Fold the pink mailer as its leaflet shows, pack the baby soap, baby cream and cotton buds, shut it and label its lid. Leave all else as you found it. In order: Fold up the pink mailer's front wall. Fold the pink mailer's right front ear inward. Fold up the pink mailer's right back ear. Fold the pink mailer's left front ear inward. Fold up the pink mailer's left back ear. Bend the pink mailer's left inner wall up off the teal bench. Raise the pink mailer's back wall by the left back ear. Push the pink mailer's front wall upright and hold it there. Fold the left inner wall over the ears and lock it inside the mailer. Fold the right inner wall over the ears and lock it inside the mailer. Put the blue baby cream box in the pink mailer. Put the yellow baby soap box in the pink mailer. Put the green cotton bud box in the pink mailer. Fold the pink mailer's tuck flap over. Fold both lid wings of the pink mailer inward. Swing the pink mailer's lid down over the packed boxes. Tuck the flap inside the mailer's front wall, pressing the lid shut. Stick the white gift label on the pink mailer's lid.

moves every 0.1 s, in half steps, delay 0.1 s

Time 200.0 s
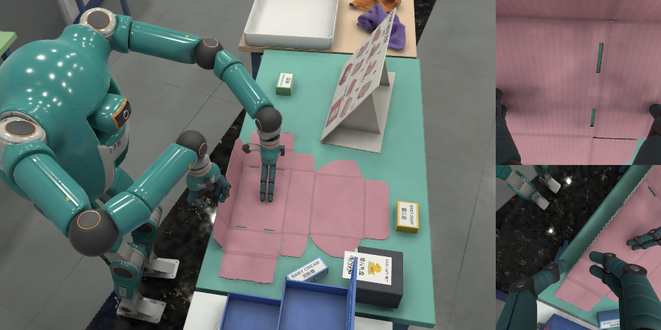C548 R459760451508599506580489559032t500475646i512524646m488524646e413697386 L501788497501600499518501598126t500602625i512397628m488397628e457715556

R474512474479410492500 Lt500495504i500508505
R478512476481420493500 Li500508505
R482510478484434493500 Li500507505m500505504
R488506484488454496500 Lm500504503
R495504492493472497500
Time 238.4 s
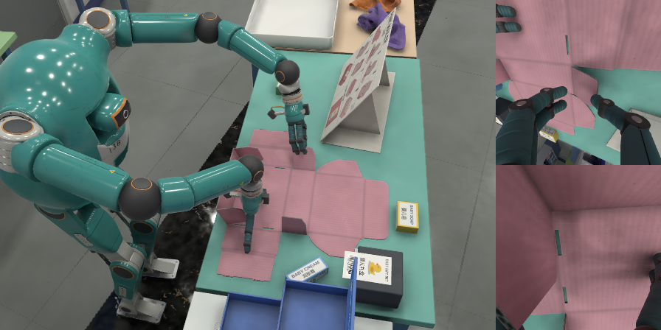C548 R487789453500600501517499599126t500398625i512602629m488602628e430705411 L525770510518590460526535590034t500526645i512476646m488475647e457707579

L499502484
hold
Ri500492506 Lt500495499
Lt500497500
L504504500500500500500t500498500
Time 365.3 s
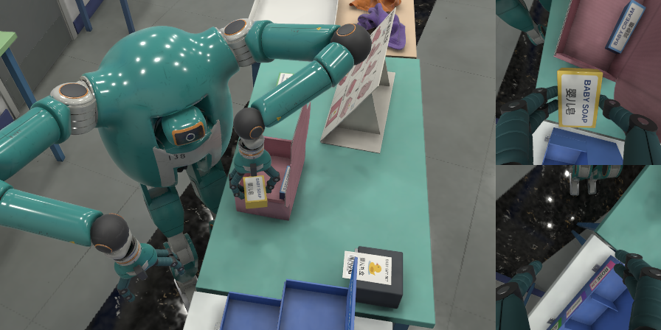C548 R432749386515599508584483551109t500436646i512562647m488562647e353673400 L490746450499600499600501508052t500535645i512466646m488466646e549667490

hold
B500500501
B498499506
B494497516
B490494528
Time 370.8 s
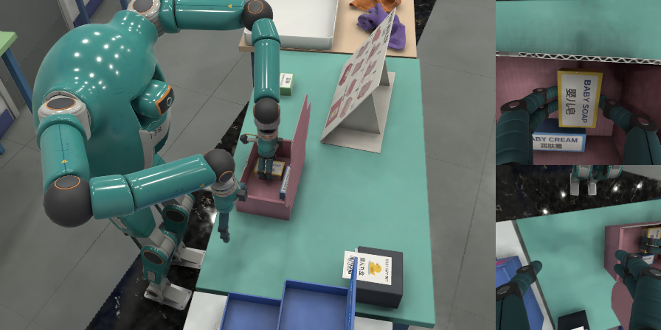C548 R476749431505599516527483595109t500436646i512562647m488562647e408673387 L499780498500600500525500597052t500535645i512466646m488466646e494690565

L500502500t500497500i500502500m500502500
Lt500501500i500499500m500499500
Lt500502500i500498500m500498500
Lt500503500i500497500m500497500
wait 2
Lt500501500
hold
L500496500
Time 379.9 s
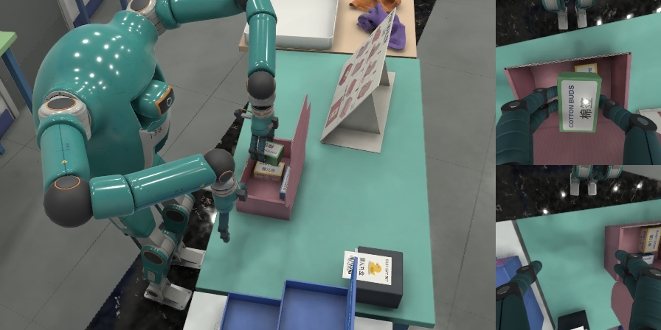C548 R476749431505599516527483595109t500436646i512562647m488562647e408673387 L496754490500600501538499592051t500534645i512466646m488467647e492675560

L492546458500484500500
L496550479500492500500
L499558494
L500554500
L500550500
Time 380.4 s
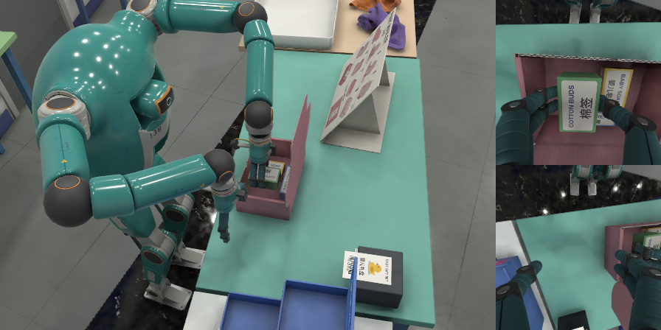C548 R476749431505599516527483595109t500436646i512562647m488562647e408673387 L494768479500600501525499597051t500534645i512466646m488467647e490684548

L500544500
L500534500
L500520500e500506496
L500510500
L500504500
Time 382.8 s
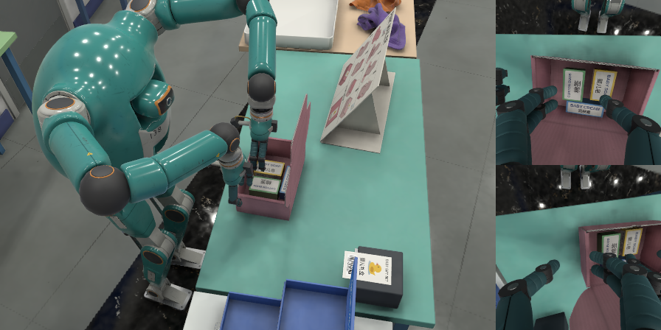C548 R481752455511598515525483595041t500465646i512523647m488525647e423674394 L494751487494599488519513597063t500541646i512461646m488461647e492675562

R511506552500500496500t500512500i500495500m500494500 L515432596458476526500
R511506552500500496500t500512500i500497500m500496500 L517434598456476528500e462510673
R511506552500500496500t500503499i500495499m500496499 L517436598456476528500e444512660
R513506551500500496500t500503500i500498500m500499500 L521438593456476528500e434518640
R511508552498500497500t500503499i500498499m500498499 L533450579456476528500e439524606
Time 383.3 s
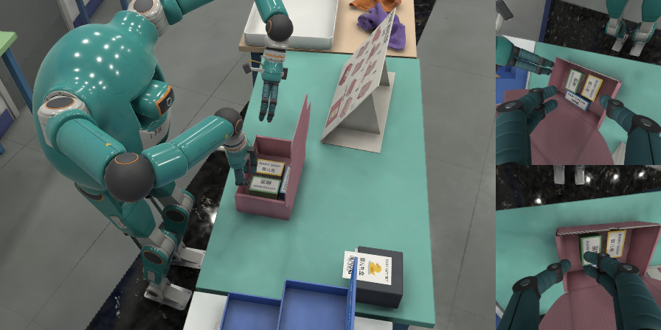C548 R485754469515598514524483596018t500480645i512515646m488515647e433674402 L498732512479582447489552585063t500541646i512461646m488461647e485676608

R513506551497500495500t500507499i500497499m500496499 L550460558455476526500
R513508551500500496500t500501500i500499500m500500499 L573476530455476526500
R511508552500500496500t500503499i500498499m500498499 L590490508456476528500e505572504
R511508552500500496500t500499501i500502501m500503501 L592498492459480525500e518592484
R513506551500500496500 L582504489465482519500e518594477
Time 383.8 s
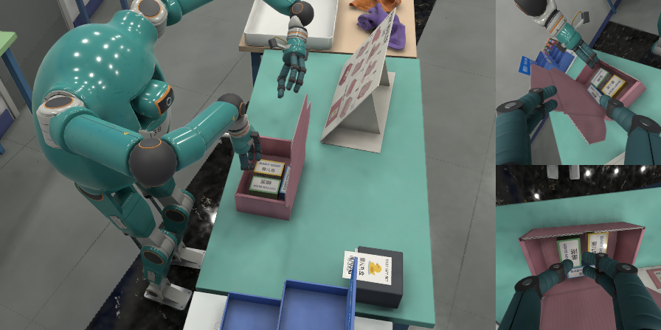C548 R488756484519597512523483596012t500484645i512513646m488513646e443675412 L516723521479547414457575551063t500541646i512461646m488461647e476688624

R511506552500500496500m500502501 L559506489476486515500e514576477
R511504552500500496500 L538502493485490510500e506552482
R512506549500500496500 L518498496
R511514547500500496500 L504500500498498501500
R508524540
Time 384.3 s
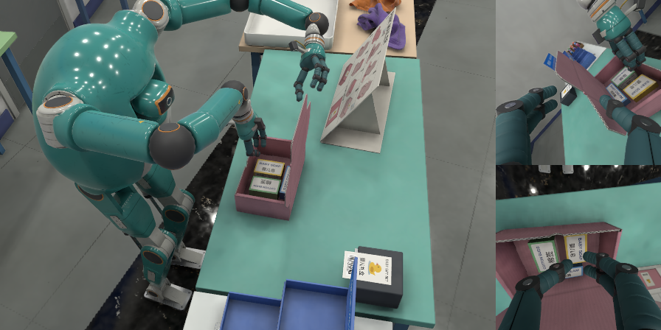C548 R492758498523597512522483596015t500483646i512515647m488515647e450677424 L529723519483530406446577534063t500541646i512461646m488461647e479705619

R506530529
R502540518499500498500 L499500498
R500546507e508522514
R495540503
R492528503
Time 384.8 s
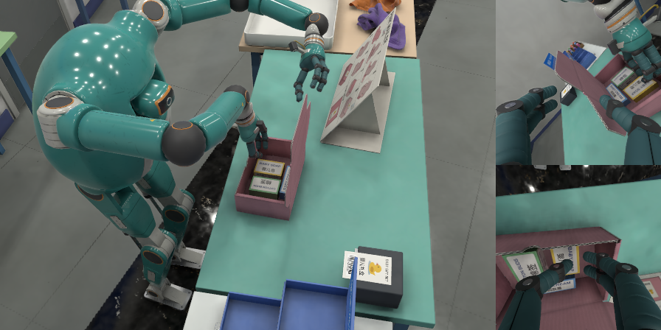C548 R493768504524597511522484596015t500483646i512515647m488515647e455683431 L528723519483530406446577534063t500541646i512461646m488461647e479705619

R494514501
R494506501
hold
hold
hold
L499502494
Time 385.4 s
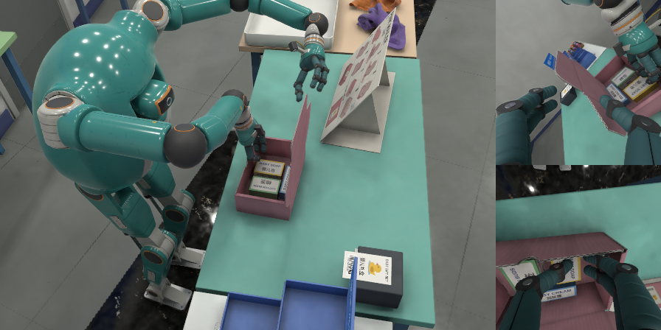C548 R491771504524596511522483596015t500483646i512515647m488515647e455685432 L528723519483530406446577534063t500541646i512461646m488461647e479705619

L497504483e504516491
L496508467499500498500e507526481
L494512457e508530476
L491512451497502492500e510532475
L489512453495502484500e507528477
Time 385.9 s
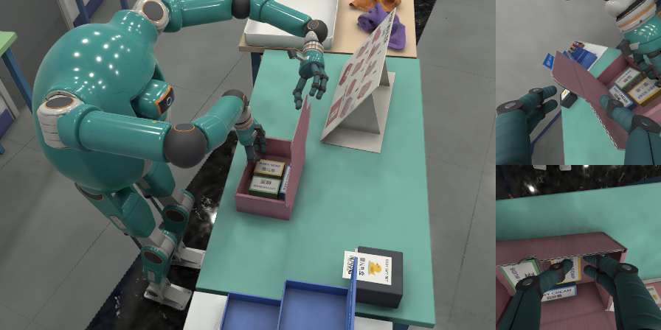C548 R491771504524596511522483596015t500483646i512515647m488515647e455685432 L527725511483529406447578534063t500541646i512461646m488461647e481710616

L492510465492502472500t500495500i500504500m500504500
R500498500 L493502481489504460500t500498500i500502500m500502500
L490508492486504452500t500494499i500505499m500505499
L488504500483504447500t500501500i500499500m500499500
L486504504483504442500t500502500e477536519
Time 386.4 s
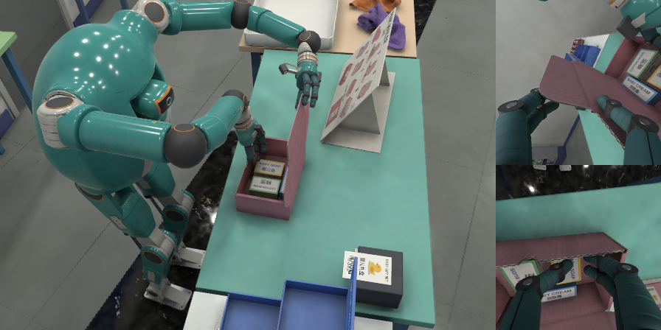C548 R491771504524596511522483596015t500483646i512515647m488515647e455685432 L525727505489525404479594526057t500537645i512463646m488464646e480718613

Ri500501500 L484508505485502441500t500503500
L485512507486502440500
L487516506488502439500t500501500i500503500m500502500
L489522502494502438500t500497500i500503500m500504500
L491524501499500437500t500492499i500507499m500508499e478528507
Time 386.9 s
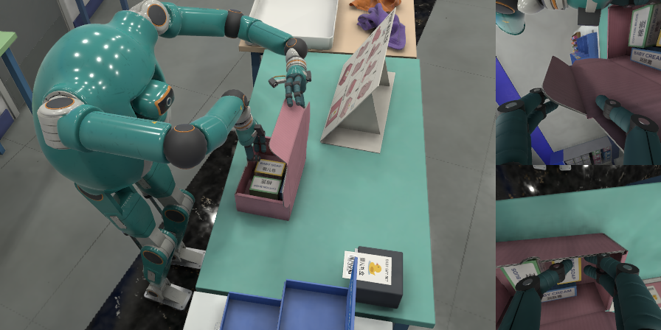C548 R491771504524596511522483596015t500483646i512516647m488515647e455685431 L520729506497516401531594514054t500533645i512462647m488463647e472729618

L492526498504498443500t500486497i500513498m500513498
L493524497510496449500t500482495i500519497m500516497
L495520496516494454500i500517497m500513497
L499520494519492462500t500485495i500522496m500515496
Ri500499499 L500518496519490469500t500489497i500518496m500512497
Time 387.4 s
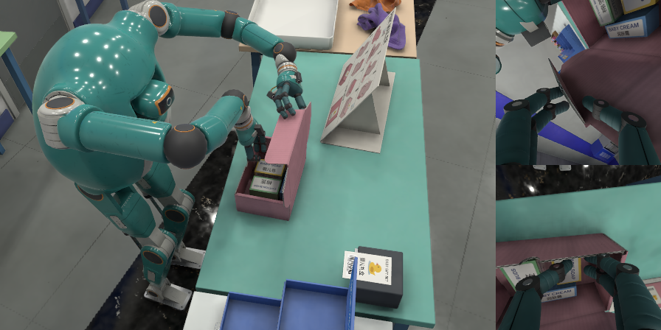C548 R491771504524596511522483596015t500483646i512516647m488515647e455685431 L518735505509522403571567522019t500513640i512474645m488481643e468731621

L501514497515490474500t500494500i500514498m500507500
R502498499 L502512499512494481500t500518508i500497503m500490505
R505492497 L502510499508496490500t500524508i500493503m500484505e507474507
R505480492 L501504502500500507500t500528505i500484502m500478503
R503466486502498499500t500496500i500504501m500505500 L499496503489504521500t500515501i500485501m500487501
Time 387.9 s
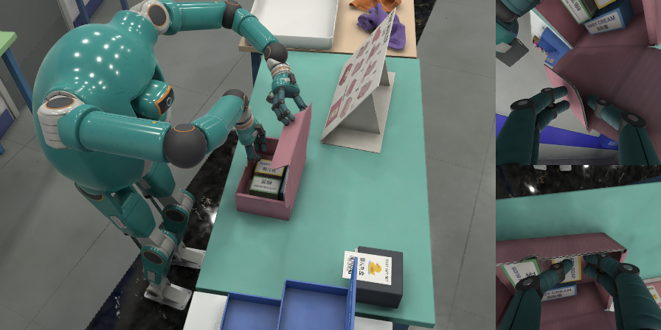C548 R492769504524596511522483596015t500483646i512515646m488515647e455685431 L518737505519529406579552532032t500525646i512474647m488477647e470724624

R496458472506498501500t500488500i500513501m500513500 L498492504482508535500t500510500i500488500
R492454453510498501500t500480500i500521501m500520500 L499486506478508544500t500506499i500493499m500498500
R484456432515498502500t500482500i500519500m500518500e448476412 L500482512480508548500t500508499i500494499m500496500
R476462413521498503500e427484395 L501480521483506544500t500502500i500497499
R473466404526496505500e408494387 L502478534490504532500t500499500i500500499
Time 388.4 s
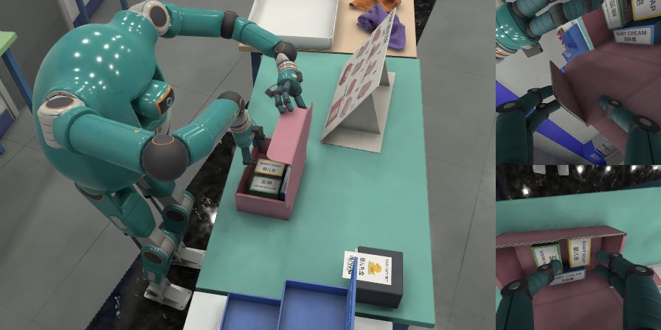C548 R489758491523595521521474594054t500464646i512535647m488535647e447679417 L518733507505517402556581516062t500540645i512457647m488466647e468732621

R472470399528496506500 L505478546498502523500t500504500i500495499m500492500
R477468399526494505500 L512476554509506511500t500513500i500489500m500484500
R483462402525490503500t500496500i500504500m500504500 L518474555523510502500t500518500i500486500m500481500
R502454409523486500500t500488500i500512500m500513500 L524468546535518499500i500491500e536412506
R520446419520480494500t500482500i500518500m500518500 L529466536545522500500i500496500
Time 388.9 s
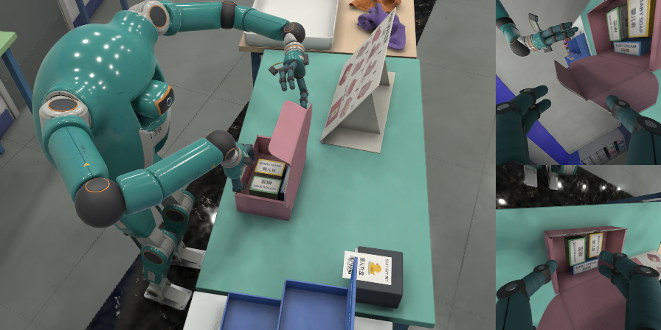C548 R483748464518588545517452586064t500459646i512540647m488540647e420679391 L521726520496526403546586521090t500554646i512446646m488448647e467725626

R535436428518474491500 L533466515551524499500
R546432434516470488500 L531472493554526499500
R553428438515468486500 L524476471549522500500
R556432446513468487500 L516486457542518500500
R559442470511474488500e552502527 L508494457529514498500
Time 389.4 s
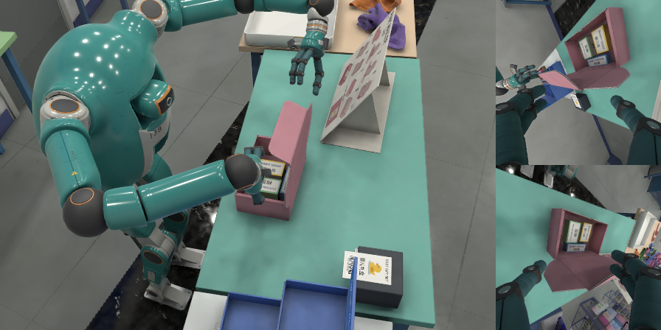C548 R495729445512577562490439578096t500443646i512556647m488556647e414682388 L528719520478565427553571547097t500558646i512443646m488444647e485702611

R561454495508482490500e559498534 L505496466518508498500
R558472521505488492500e559500538 L504500483509504499500
R551484536
R538496535 L500500500
R525500525500500500500
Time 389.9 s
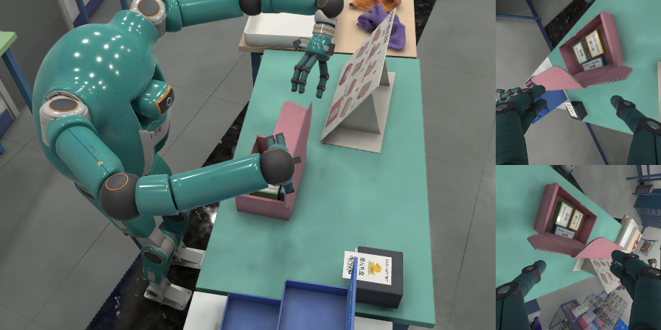C548 R509720448508573568476435572097t500442646i512557647m488556647e429683397 L529719515474573437557564551097t500558646i512443646m488444647e491697598

R512500511
hold
hold
hold
R501508502500502500500m500501500 L499508498m500499500
R499518503501502502500 L498516497499498503500
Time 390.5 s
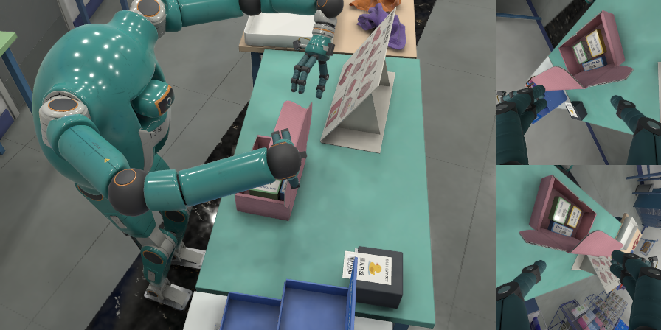C548 R512720451508573568476435572097t500442646i512557647m488556647e433683400 L529719515474573437557564551097t500558646i512443646m488444647e490697599

R499528506504504502500 L499528494498498504500
R498536508504504502500t500501500i500499500m500499500 L497538492t500499500i500501500m500501499
R496540509497502499500 L495540492502502499500
R495538510491500496500t500503500i500497500m500497500 L493538493506502494500t500497500i500503500m500503500
R493528507486498492500t500504500e495492496 L492530495509504487500t500497500
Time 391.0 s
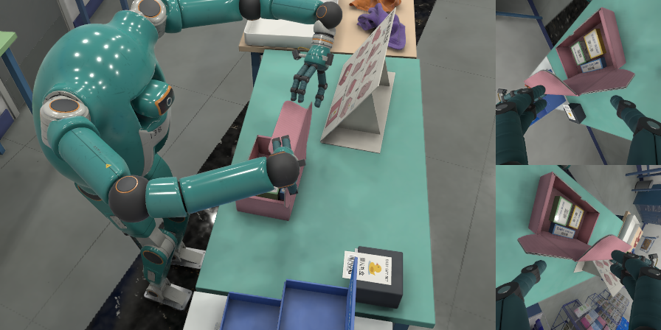C548 R511728452510573568478435573096t500443646i512556647m488556647e432687398 L528727513473573436556565551096t500557645i512444646m488444646e490701599

R492522505480494491500t500502500i500497500m500497500e493482497 L492520498512508481500t500492501i500507501m500506501
R493514507478494490500t500503500i500496500m500497500 L490512499515508479500t500498500i500501500m500501500
R494514506478496490500t500501500i500498500m500498500 L493514500515504479500t500497500i500505500m500504500e500482507
R495510503478500490500t500507500i500493500m500494500 L494510499513498480500t500493500i500509500m500507500
R495510503479506492500t500510500i500491500m500492500 L494510499513494483500t500491500i500510500m500509500
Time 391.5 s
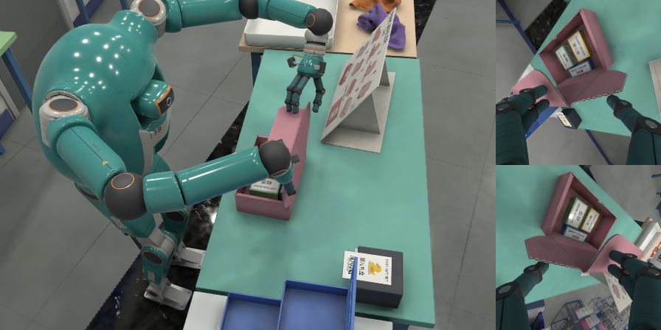C548 R510734454513583555471451582089t500447646i512553647m488552647e430683398 L526733512483583446568549555087t500552646i512447646m488448647e490699600

R495512503481510493500t500503500i500496500m500497500 L496510500512492485500t500492500i500510501m500507500
R497510502483512492500t500502500i500495500m500497500 L496510500512488485500t500501500i500503501m500501500
R497510502484514493500t500502500i500496500m500496500 L497512499510486486500t500504500
R499512503484514493500 L497514499510486486500
R501512502484512493500 L499512498510488486500m500502501
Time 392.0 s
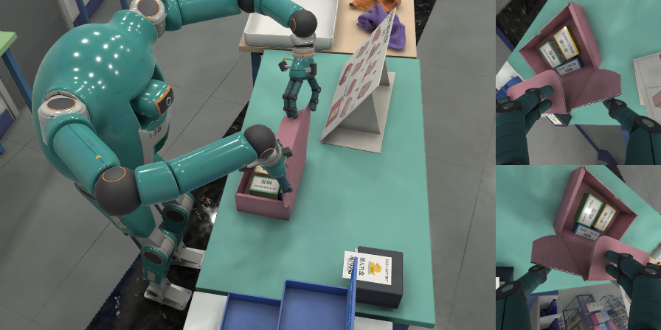C548 R508736454524589538475467591076t500454646i512546646m488548646e428678397 L525734513500589454569533565076t500546646i512455647m488452646e489696602

R501510502487510494500t500501500 L501510497509490487500
R503508501491508496500 L502508499506492491500
R502508499493506497500t500505499i500496500m500492500 L502504499505494492500t500495500i500504499m500508500
Rt500506499i500494500m500491500 Li500505499m500509500
R502504499498502501500t500507499i500494500m500489500 Lt500494500i500505500m500509500
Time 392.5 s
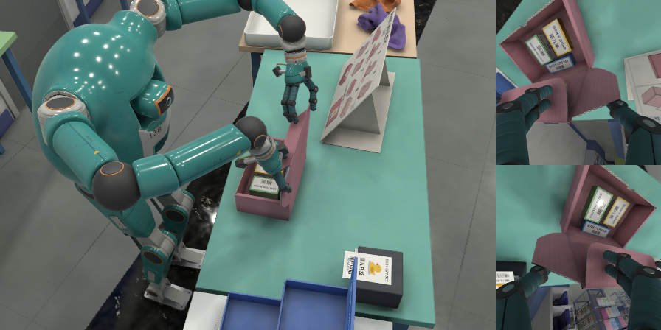C548 R509738455532591527481478596073t500456646i512543646m488547646e428675397 L525736512513591460566522572077t500547646i512455647m488451647e489695603

Rt500508500i500493500m500488500 L503502501t500493500i500505500m500510500
Rt500509500i500493500m500487500 Lt500492499i500506500m500511500
Rt500510499i500494499m500487499 Lt500491499i500507499m500513499
Ri500495499m500488499 Lt500490498i500508499m500514499
Rt500508499i500496499m500489499 Lt500489499i500508499m500513499
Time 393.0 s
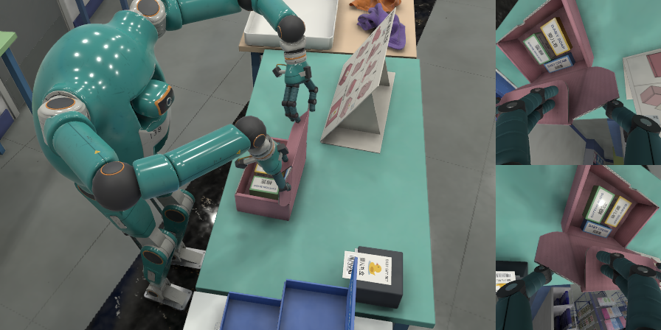C548 R509738454532591527482478596057t500463645i512534646m488540646e428675397 L525736512514591461566521572061t500539645i512464646m488458647e489695603

R499502503498504501500t500505500i500499500m500493500 L500502500501496502500t500494499i500503500m500509499
R499502503498506504500t500501500i500503500m500498500 L497502499502494503500t500500501i500498501m500504500
R498502504499510506500t500495500i500508501m500503500 L497502499504490502500t500506501i500492501m500498500
R496502505498516508500t500497500i500506501m500502500 L494502499505484504500t500504500i500494500m500500501
R492502505497520511500t500498501e510484513 L493502500507478507500t500503500i500496500m500499500
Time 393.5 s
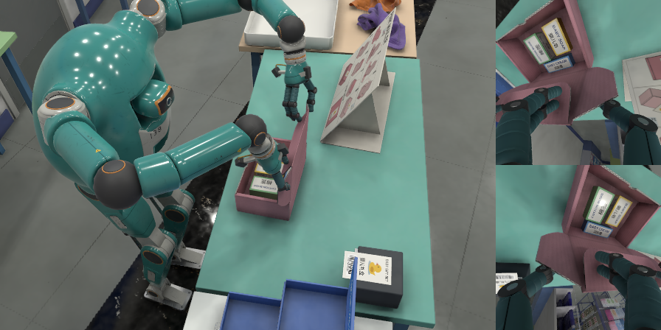C548 R509738454531592525486479597054t500463645i512534646m488536646e428675398 L525737512514592463563521575054t500536646i512467647m488463646e489694602

R492502505500526512500i500498501m500498501e510482513 L492502498507474512500i500501500m500502500
R490502506504528514500t500505500i500496500m500496500 L490500499506472513500t500495500i500504500m500504500
R490502506508528516500t500512498i500491499m500492499 L490500499502472515500t500488498i500509499m500508499
R491500508511526514500t500518496i500488497m500487498 L489500497497472518500t500482496i500513498m500513498
R492498510516524514500i500490498 L488498496494474520500e498498501
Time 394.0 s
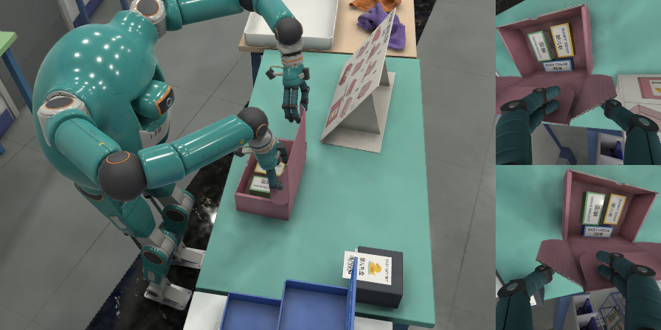C548 R506738456525595520510477597053t500464645i512533646m488536646e431672401 L522737513511595470542523588054t500536645i512467646m488463646e491693599

R491494508524518511500t500516496i500489498m500487498 L488496496485482521500t500483496i500510498m500513498
R493494507532512506500t500514497i500491499m500489498 L489494497476488522500i500508499m500510499
R492496505540506503500t500510498m500492499 L490496499468494525500t500491499i500505500
R493492504546502502500t500506499i500498500m500495500 L493494500459500525500t500495500m500503500
R498492504549498500500t500501500i500502501m500499501 L496494500458502526500t500499501i500498501m500500501
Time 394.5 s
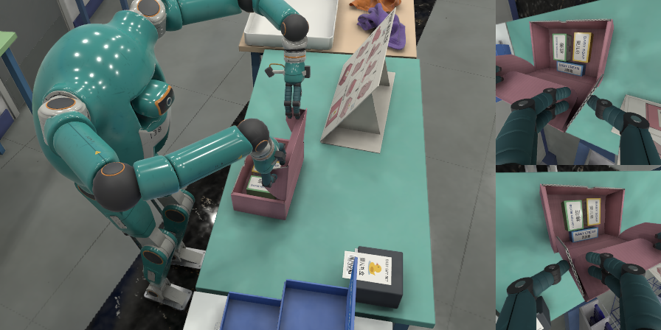C548 R503737458521589541526455585023t500479643i512518644m488521644e427677396 L519736512497589455522545587023t500520643i512482644m488480644e489697603

R499494503551498499500t500497502i500506502m500504502 L496494500458502526500t500503502i500495502m500496502
R499494503549498500500t500490502i500512502m500511502 L496496498457500525500t500510502i500489502m500490502
R500496504547500499500t500491502i500511502m500511502e483554487 L497498495458500524500t500509501i500490502m500490502
R501500506541500498500t500492501m500508501 L500500496463498521500t500508500i500493501m500491501
R503502505536502497500t500495501m500503500 L501502494469498515500t500506500m500496500e485540507
